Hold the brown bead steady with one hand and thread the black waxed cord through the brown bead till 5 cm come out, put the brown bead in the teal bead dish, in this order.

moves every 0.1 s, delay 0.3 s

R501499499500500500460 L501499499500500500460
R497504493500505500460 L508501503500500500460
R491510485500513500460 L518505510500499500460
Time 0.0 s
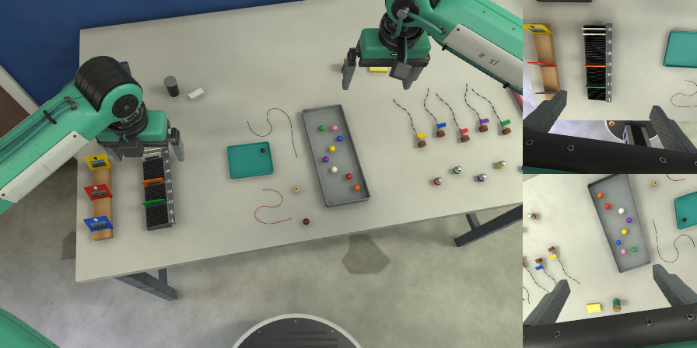C567 R558655362501600500400501499110e631612306 L446666328500600500600500502110e383624260

R485518477500522500460 L529510518500499500460
R479523471500529500462 L538514523500499500461
R476526468500531501500 L543515525
R476526466500532501500 L543515526501499500500e533503539
R476526465500533500500 L543515526501498500500e535502537
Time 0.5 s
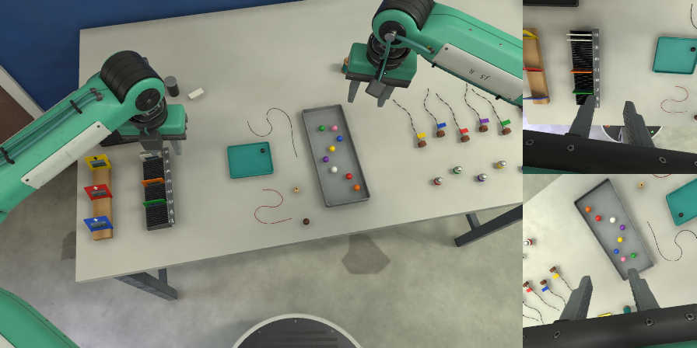C567 R552661355501600500403501524037e631614306 L455669334500600500600500503027e387625268

R476525466500532500500 L542514525
R475525466500532501500 L542515526501499500500
R475526466500533501500 L543515526
R476526467500533500500 L543515526500498500500
R476526466500533500500e480508506 L542515527e544506528
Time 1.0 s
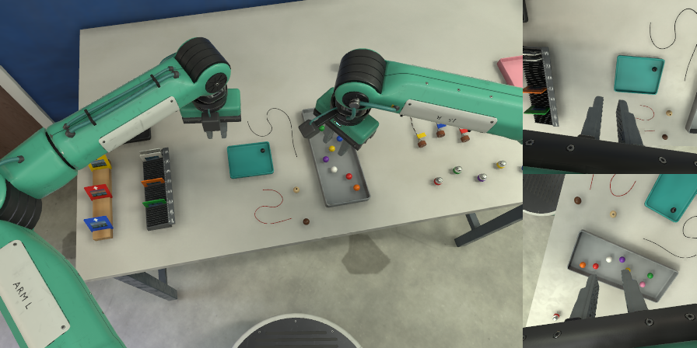C567 R539675339501600500430500572031e627618308 L476677347500600500600500506019e405627288

R476526466500533501500 L542515526501499500500e546505525
R476527467500532501500 L542514526501499500500
R481527475500530500500 L542515526501498500500
R488527483500526500500 L542516526
R494524491500520501500 L536519522501499500500
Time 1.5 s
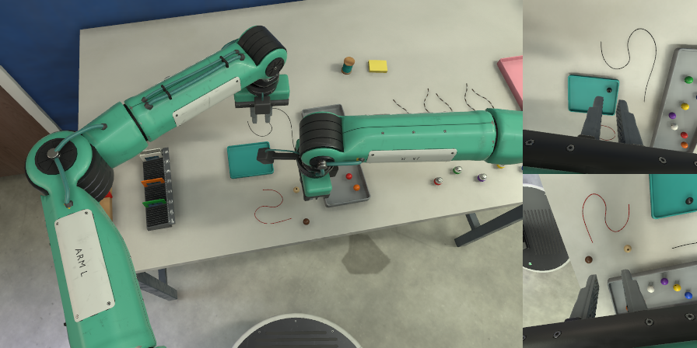C567 R524691319500600500492500600031e617623312 L502687364500600499600500508019e429631303

R498519495500515501500 L527523516
R500511498500509500500 L515523509e525511504
R500504499 L505520503
R499500499500501500500 L500512501
hold
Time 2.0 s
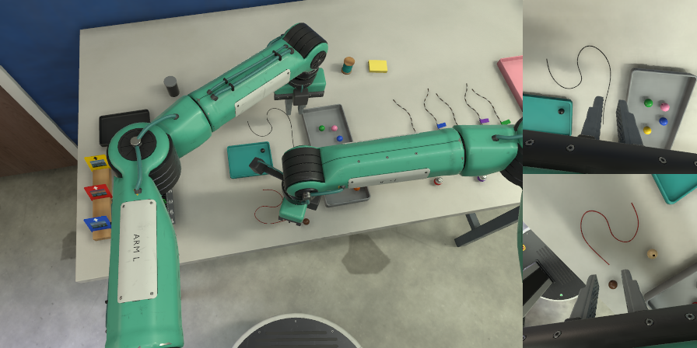C567 R519704312500600500532500595031e610631313 L521699376500600499599501511019e454637311

L499500499
hold
hold
hold
hold
R501499498 L500498498
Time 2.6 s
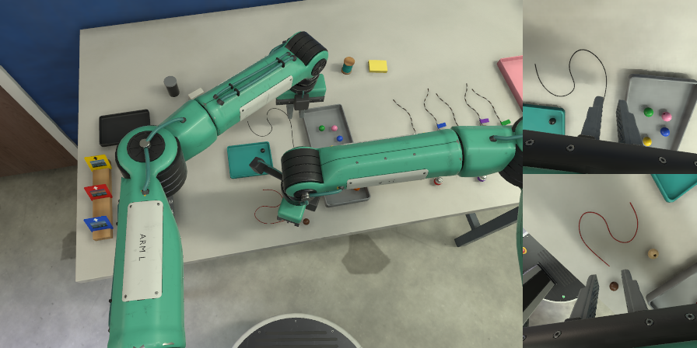C567 R519705312500600500533500594031e610632313 L521703377500600500599500510019e456640311

hold
L500498498
R500499499
hold
R502500499500499500500 L500502499
R509505496500495500500 L498515498500499500500
R517511494500492500500 L496526498
R520515493500490500500 L496525499500499499500
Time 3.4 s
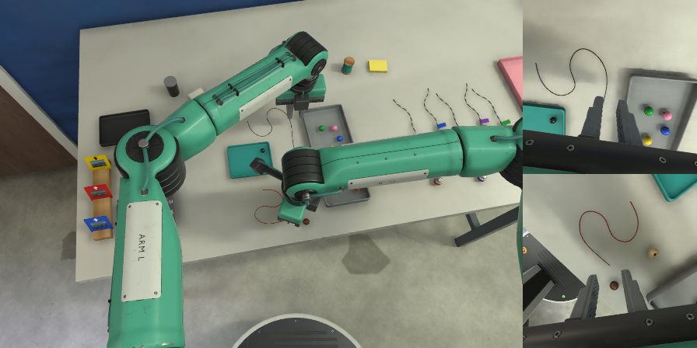C567 R519705312500600500533500594031e610632313 L521703377500600500599500511019e456640311

R517516494500489501500 L497517499
R510515495500493500500 L499508499501499500500
R504513498500497500500 L500502498
hold
R500501499
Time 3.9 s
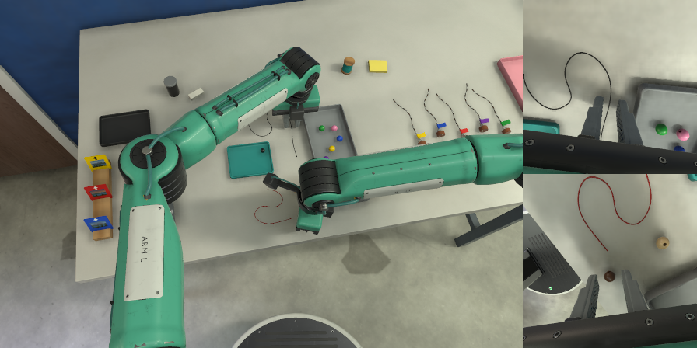C567 R528712309500600500517500598031e617635312 L520714376500600500599500512019e455646310

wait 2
R500500499 L500499499
R500501499501501499500 L500501499500501500500
R500502499 L500503499
R500502499500501500500 L499504499
L499503499
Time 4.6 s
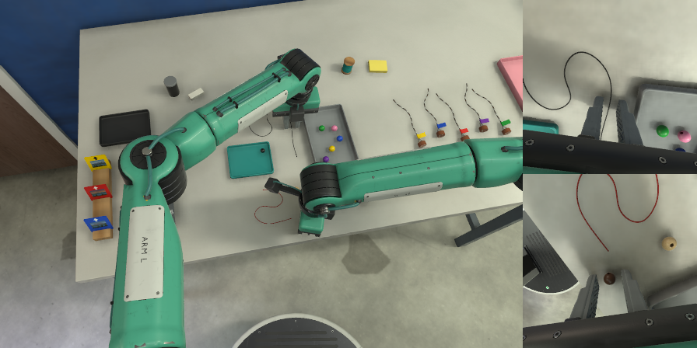C567 R528715309500600500516500599031e618637311 L520715376500600500599500513019e455646310

R500498500500500500500 L500499499
R500498500
hold
hold
hold
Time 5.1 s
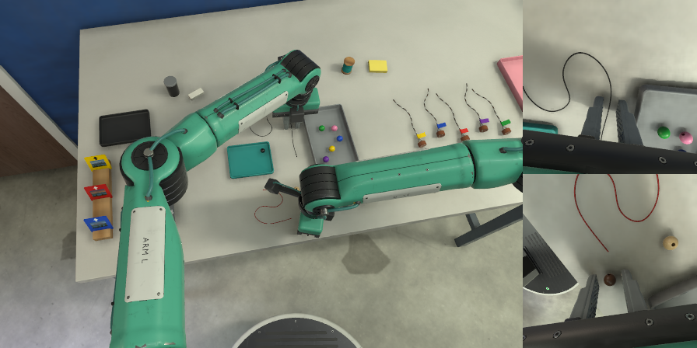C567 R528716309500600500517500598031e618637311 L520715376500600500599500512019e456647310

hold
R500501499
R500503499
hold
hold
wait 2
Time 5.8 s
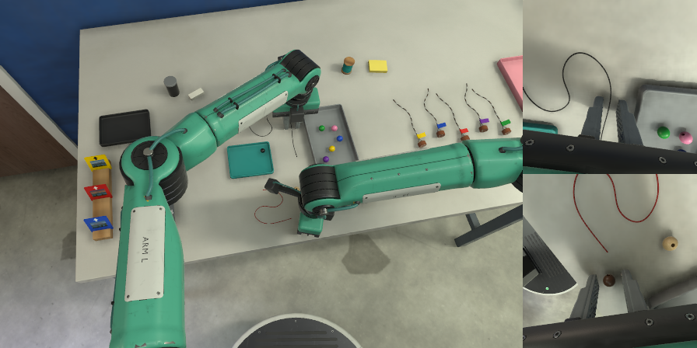C567 R528716309500600500517500598031e617637311 L520715376500600500599500512019e456647310

hold
R500500499501500500480 L499500499500500500482
hold
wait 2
R500499499 L501499499
R500488499500500500495 L501495499
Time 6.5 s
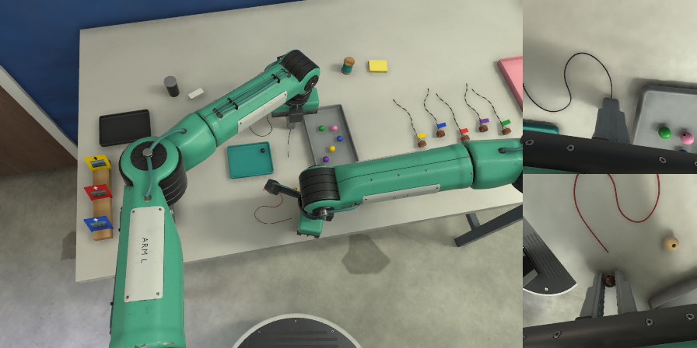C567 R528716309500600501517499598015e617637312 L519715376500600500599500512000e455647310

R499476500500502501504 L501489499
R497470501499511507500 L500480498500501498500
R493469504498521512500 L500475498499502496500
R487477512497525515500 L500474499498502491500
R481486520496525515500 L498477501498503485500
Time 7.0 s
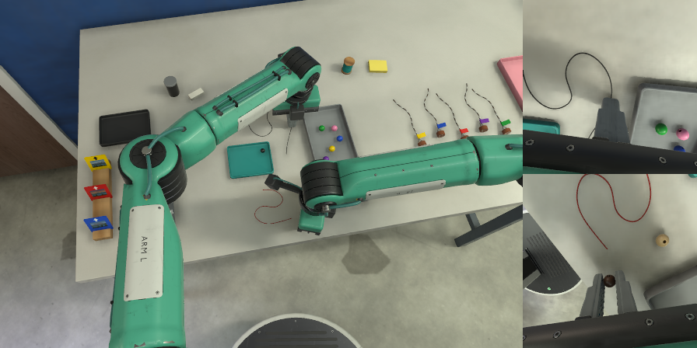C567 R528710310498600501521500598015e618635311 L520712376501600500599499512000e455646310

R476492526495525515500 L492482504498504483500
R473495528494525515500 L487487505498504483500
R474496528492524515500 L483490506499504483500e481509494
R474496529491524515500 L481492508500504483500e482509493
R474496529490523516500 L479493509500503483500
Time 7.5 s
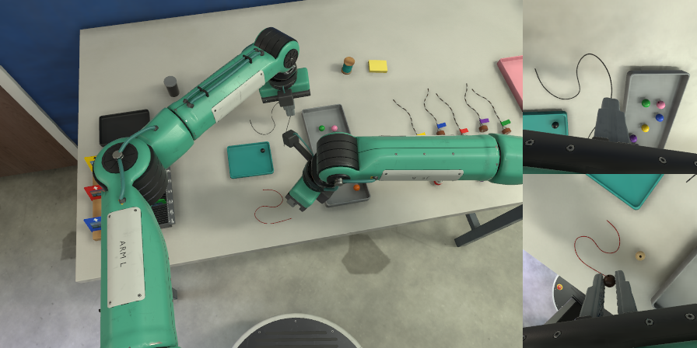C567 R518701320471596500561518577015e626638309 L518700378523597496597477506000e446645308

R474496529488522516500e492520499 L479494508499503483500
R474496529486522516500 L478493509499504483500
R475495528486521515500 L480494508500504483500
R478495525487518513500 L481494507500502485500
R481496521489514512500 L484494506500502488500
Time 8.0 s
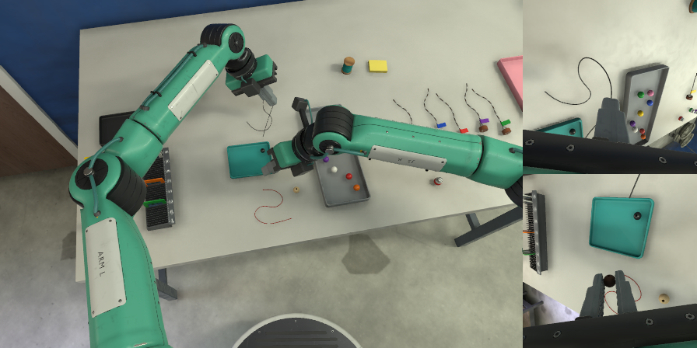C567 R504699336445583500577551537015e623648309 L506697383553584492585447500000e435650304

R486497515491510509500 L489495504501502491500
R492497510493507506500 L494497502501501493500
R496498505497504503500 L497498500
L499498499
hold
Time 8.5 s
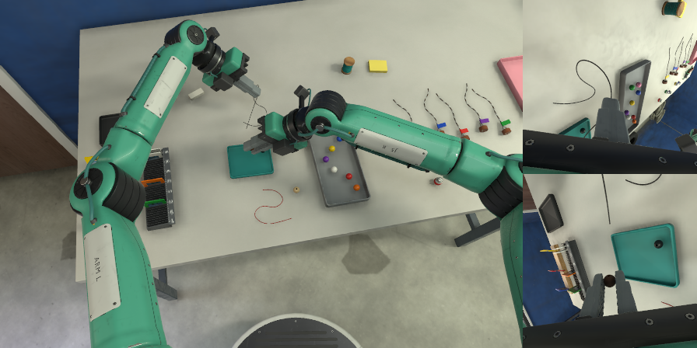C567 R493697349429570500570571502015e617658308 L497694387571569490569428496000e434655302

R501499498500500500500
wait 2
L502499498
hold
L502498499
L501498499
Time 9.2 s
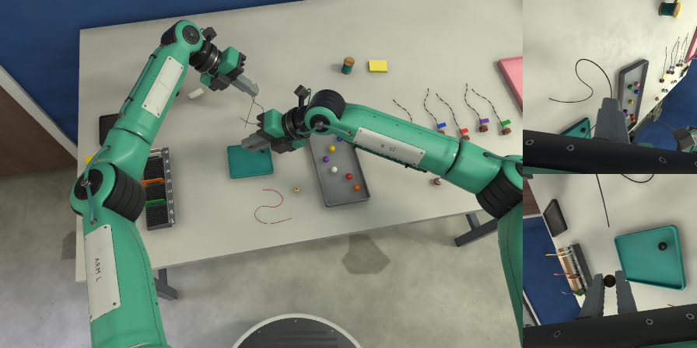C567 R492697349427569501569573499015e616659308 L497694387573568490568427496000e434656302

hold
hold
hold
L500500498496498500500
L500501498492496500500
L500501499489495501500
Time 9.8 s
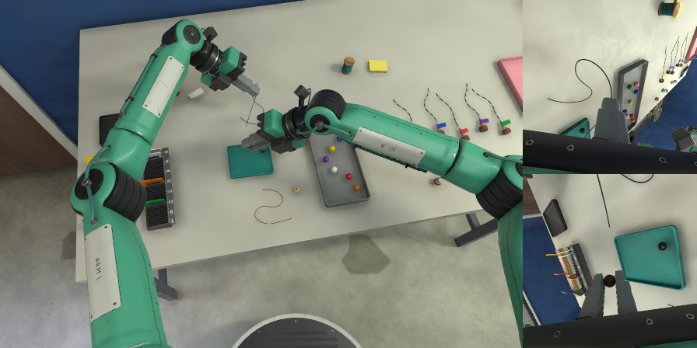C567 R492697349427569501569573499015e616659308 L497694387573568490568427496000e434656302

L500501499487494501500
L501501498486493501500
L500502498486493502500
L500502498488494502500
L500501497490495502500
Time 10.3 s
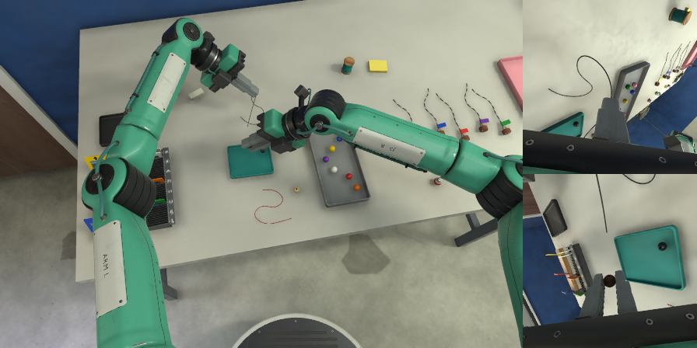C567 R492697349427569501569573499015e616659308 L497695387573566484568428512000e439655304

L500500497492496501500
L500499498495497501500
hold
hold
L500499497500500500500
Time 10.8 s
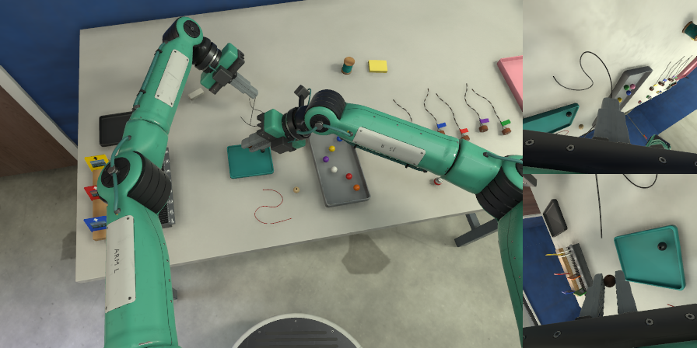C567 R492697349427569501569573499015e616659308 L496697387574564477567435536000e445654306

hold
hold
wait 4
L501498490
L501498483e477506492
L500498480
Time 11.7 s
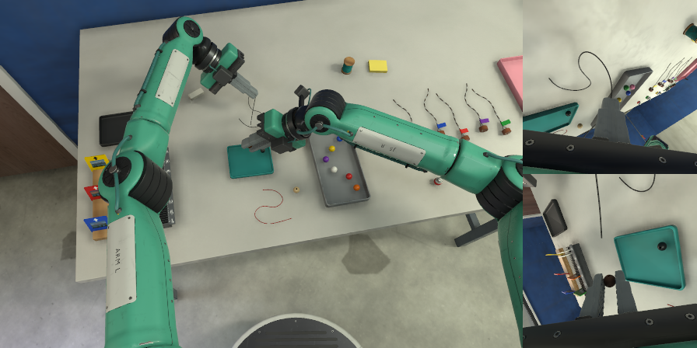C567 R492697349427569501569573499015e616659308 L496697387573564477567436537000e446653306

L501498480
L502498483
L501498488
L501498493
hold
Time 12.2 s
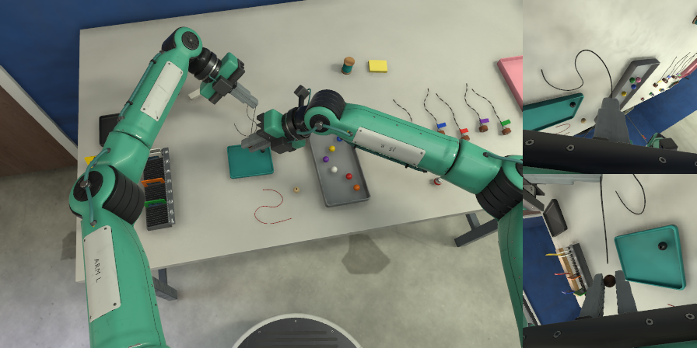C567 R492697349427569501569573499015e616659308 L496696380573564478567436537000e433657301

hold
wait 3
L501499500
hold
hold
L500499499
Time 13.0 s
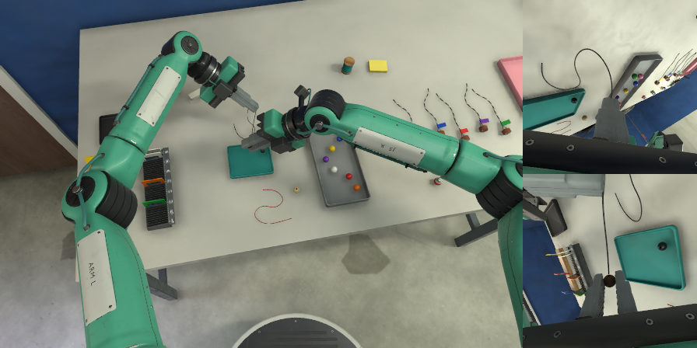C567 R492697349427569501569573499015e616659308 L497696377573564477567436537000e430658299

hold
hold
L499500498
L497501497
L497501497
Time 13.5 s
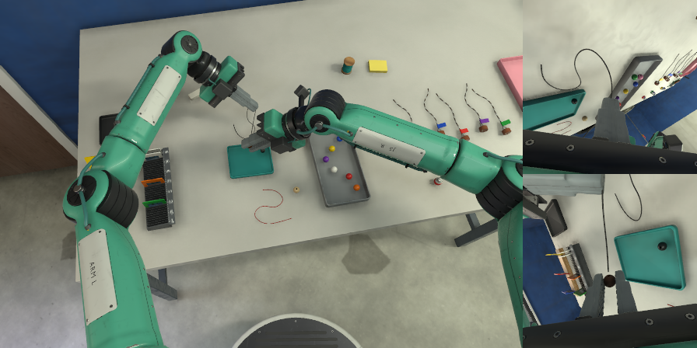C567 R492697349427569501569573499015e616659308 L496696377573564477567436537000e430658299

L498500498
L499500498
hold
hold
hold
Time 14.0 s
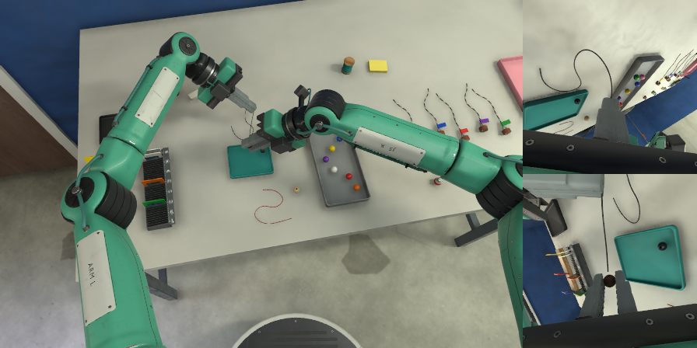C567 R492697349427569501569573499015e616659308 L495697377573564477567436537000e429658299

L501498498
L500497497501499500500
L500497497
L500497497501499500500
L500498497501499500500
L500498496501499500500
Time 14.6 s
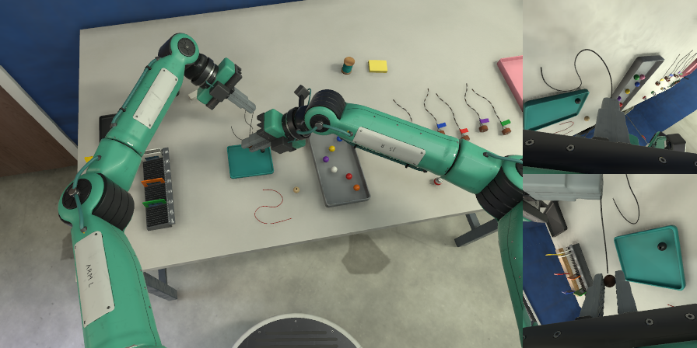C567 R492697349427569501569573499015e616659308 L495697376574564479567436537000e428659298

L500498495501499500500
L499497495502499500500
L500497494502499500500
L500498494501499500500
hold
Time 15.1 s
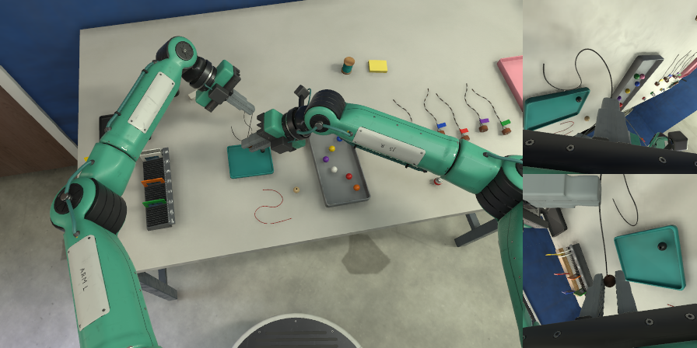C567 R492697349427569501569573499015e616659308 L494696375574565481566435537000e425659296

L501498498
hold
hold
L501499499
L501499500
L501499502
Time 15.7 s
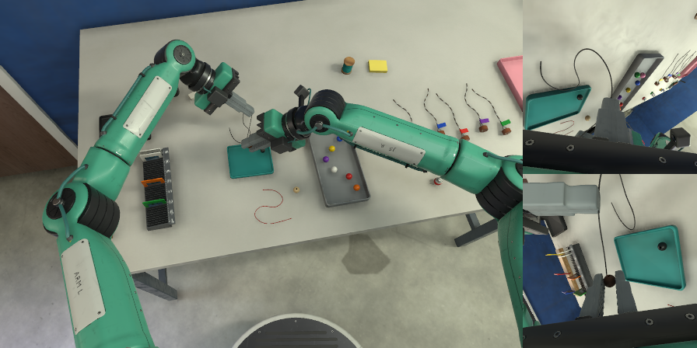C567 R492697350427569501569573499015e616659308 L494696373574565483566434537000e422660294

L502498503
L502498504
L502498505
L502499505
L502499503
L501499502
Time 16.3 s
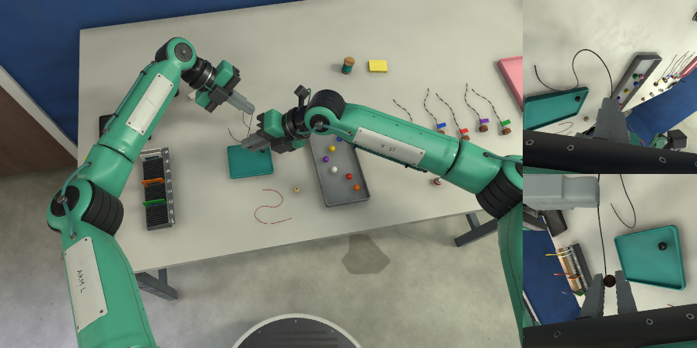C567 R492697349427569501569573499015e616659308 L494695375574565483566434537000e424660296

hold
hold
hold
L501498498
L501498497
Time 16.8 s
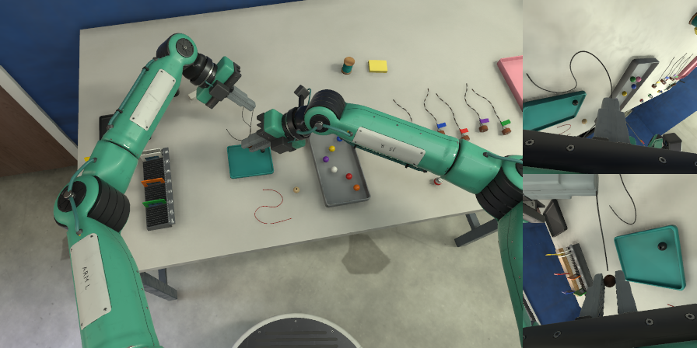C567 R492697349427569501569573499015e616659308 L495695377574565483566434537000e426659297

L501499496
L501499496
L501498497
L500498496
L500499495
L501499495
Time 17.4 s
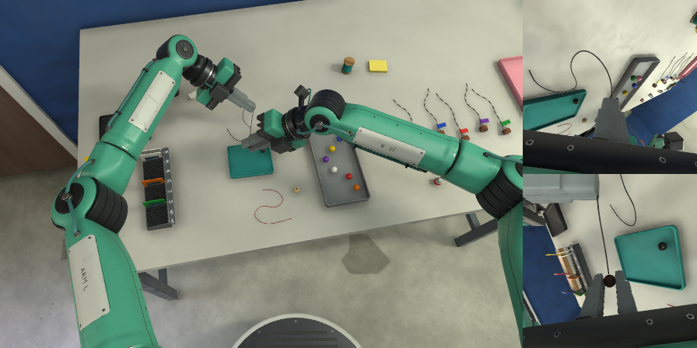C567 R492697349427569501569573499015e616659308 L495695376574565483566434537000e425659297

L501499495
L501499495
L500499496
hold
hold
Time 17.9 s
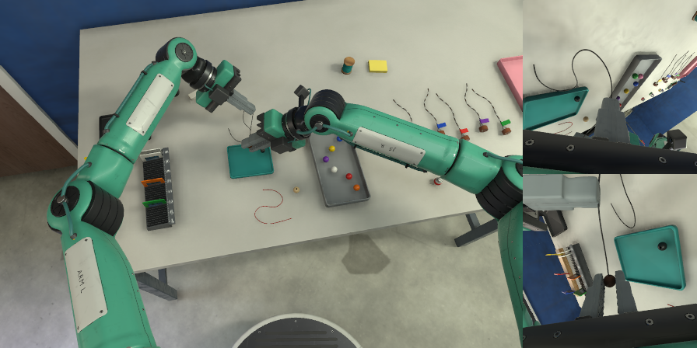C567 R492697349427569501569573499015e616659308 L495695374574565483566434537000e424660295

hold
L502498495
L502498490e494498497
L500499488501499500500
L499498488
L499499486499498500500
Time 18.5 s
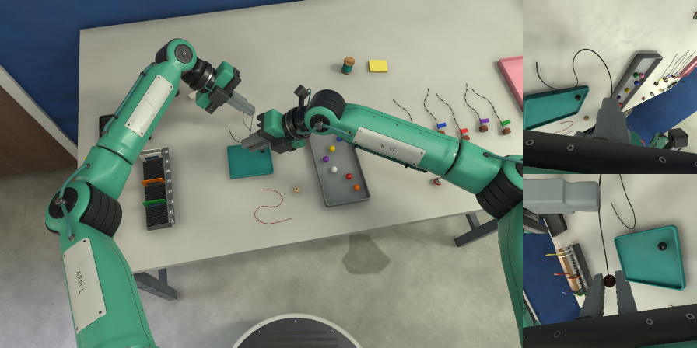C567 R492697350427569501569573499015e616659308 L495695373574565483566434537000e422660295

L498500484498496500500
L498500482498496500500
L498499481498496500500
L499499482500497500500
L499498485501498500500
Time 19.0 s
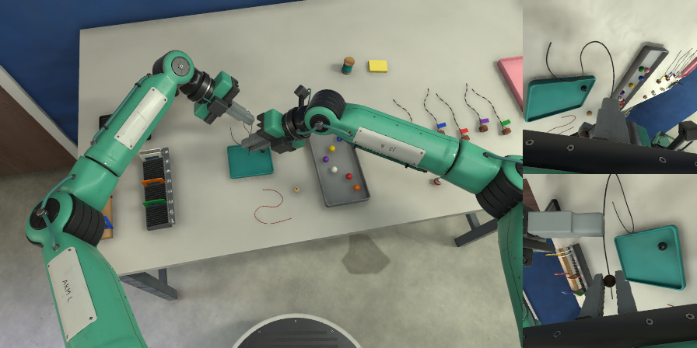C567 R492697350427569501569573499015e616659308 L494695366575565485564435540000e414661289

L500498488502498500500
L501498490502499500500
L501498494
hold
hold
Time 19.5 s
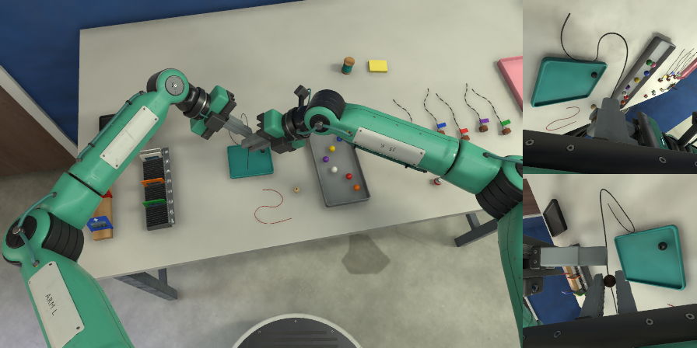C567 R492697349427569501569573499015e616659308 L493695358575565489562435544000e406662282

L501499499500500500516
hold
hold
hold
L500498499
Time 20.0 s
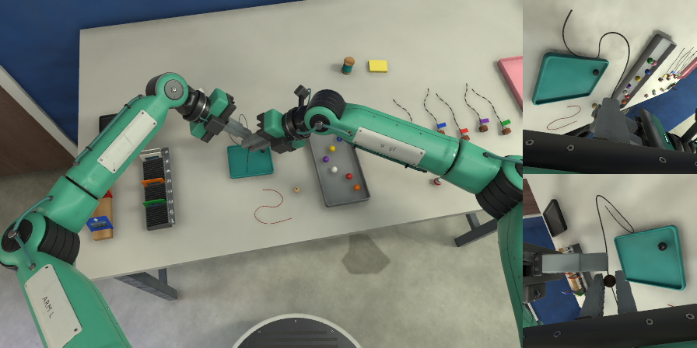C567 R492697350427569501569573499015e616659308 L493695357575565490562434543003e405662281

L493492500
L484484502
R500500499500500497500 L474476503
R499503499500500493500 L468471503e490484496
R498505498500500488500 L468472503
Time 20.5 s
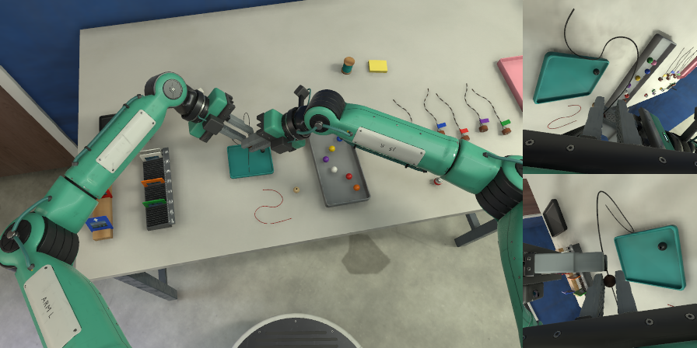C567 R492697349427569501569573499015e616659308 L492695357575565490562434543016e405662281

R498507498500500484500 L473475503
R500508499500500483500 L480480502
R501508498500499483500 L487485501
R502508498500499483500 L493492500
R502508499500500483500 L498496499
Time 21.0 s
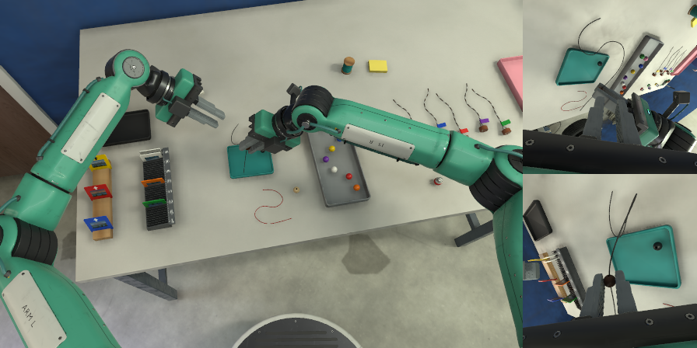C567 R491699349437578501578563499015e609652311 L477682359576565491562434543016e399654278

R503508499500500484500
R504509499500499483500
R504508499500500483500
R504508498500500483500
R505507498501500485500 L501499499
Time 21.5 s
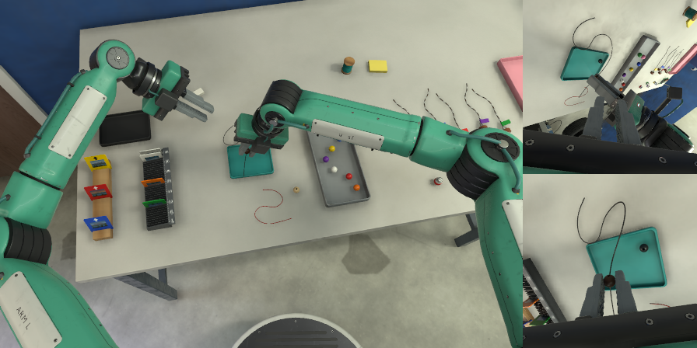C567 R492705349468595500595532500015e595643313 L471676360576565490562434543016e398653278

R504506498501499488500
R503507499500499492500
R502510499
R501508499
hold
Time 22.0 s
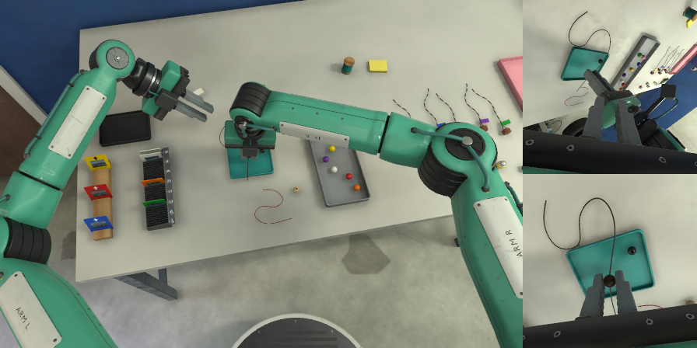C567 R494709349497600500600503501015e580639313 L471676360576565490562434543016e398653278

R501500499
hold
hold
hold
hold
R502498499
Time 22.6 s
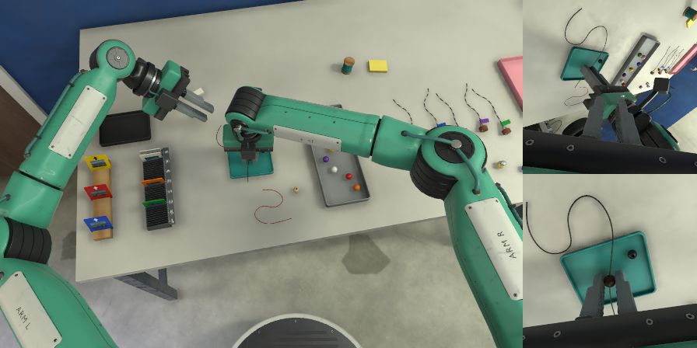C567 R494713349500600500600500501015e578640312 L471676360576565490562434543016e398653278

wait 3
R501502499500501500500
R501505499
R501505499
R501503499
R501501498
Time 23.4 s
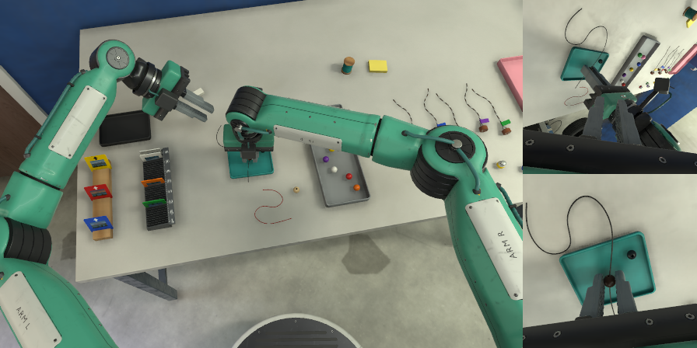C567 R494713349500600500600500500015e578641312 L471676360576565490562434543016e398653278

hold
R502499499
hold
R501499499500500500510
hold
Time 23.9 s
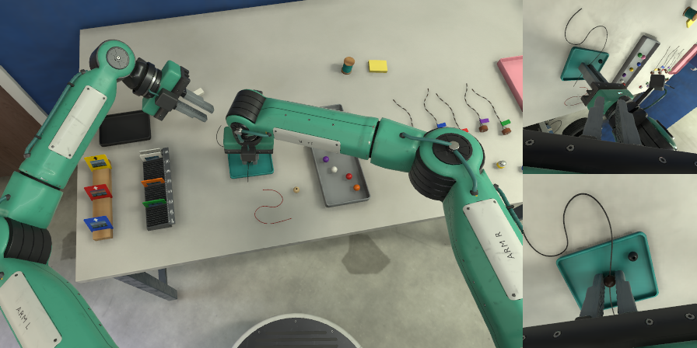C567 R494715349500600500600500500015e578642312 L471676360576565490562434543016e398653278

hold
hold
R501498499
R501491499
R501481499
R501467499
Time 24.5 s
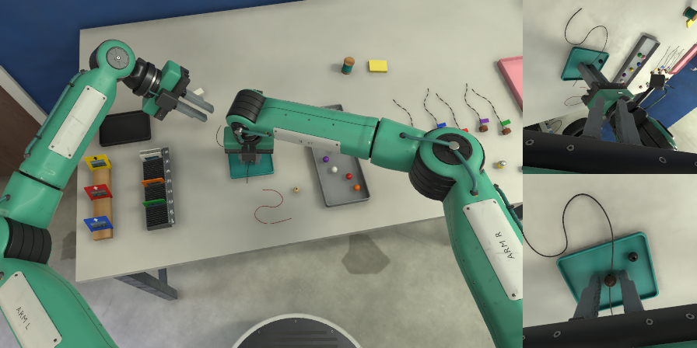C567 R494715349500600500600500500025e578642312 L471676360576565490562434543016e398653278

R501458499500500501525
R501459499
R501469498
R501483499
hold
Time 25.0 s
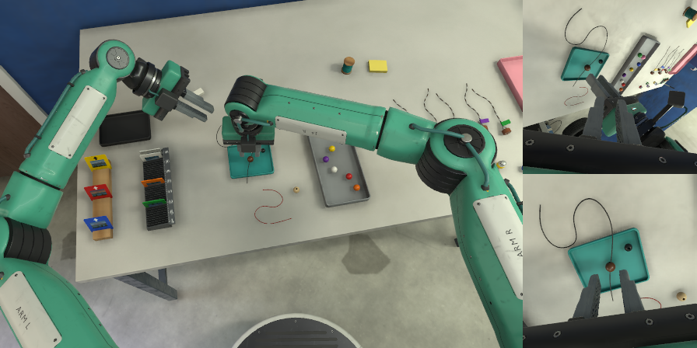C567 R494702349500600500600500500035e579635313 L471676360576565490562434543016e398653278

R501499499
hold
hold
hold
hold
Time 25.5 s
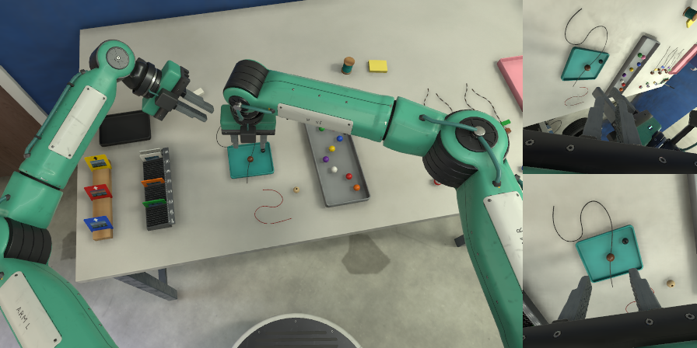C567 R494694349499600500600501500050e580630313 L471676360576565490562434543016e398653278

hold
hold
hold
hold
hold
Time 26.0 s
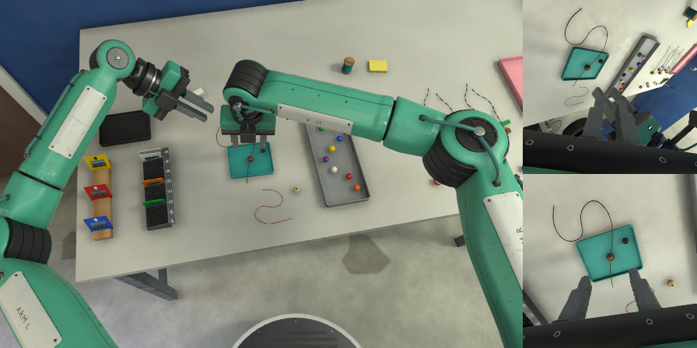C567 R494694349499600500600501500050e580630313 L471676360576565490562434543016e398653278

hold
hold
hold
hold
hold
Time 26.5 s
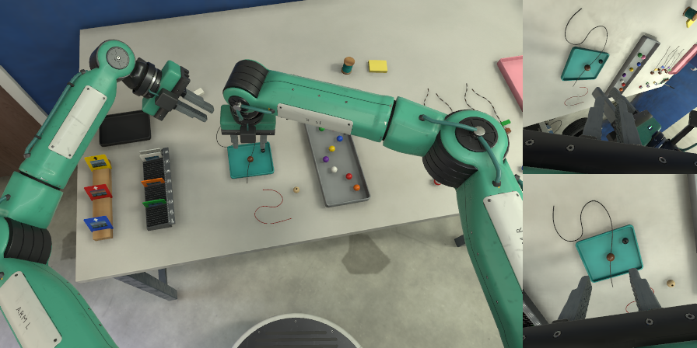C567 R494694349499600500600501500050e580630313 L471676360576565490562434543016e398653278

done
